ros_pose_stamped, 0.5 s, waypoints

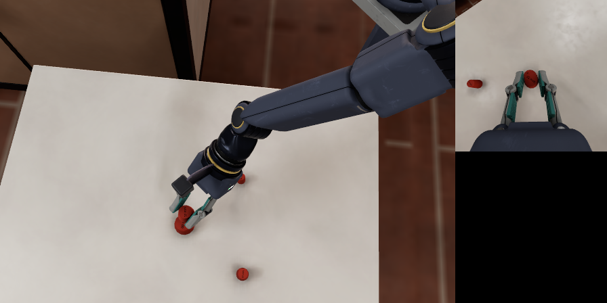R 646 56 852, 67 7 -74, 10 -99 1, 28. Camera 671 196 1600, -20 -23 -95, -78 63 1
pose: {position: {x: 0.6459, y: 0.0556, z: 0.8521}, orientation: {x: -0.930, y: -0.050, z: -0.363, w: 0.016}}
gripper: {position: 0.0280}

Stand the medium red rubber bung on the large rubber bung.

pose: {position: {x: 0.6454, y: 0.0583, z: 0.8509}, orientation: {x: -0.931, y: -0.052, z: -0.360, w: 0.020}}
gripper: {position: 0.0247}
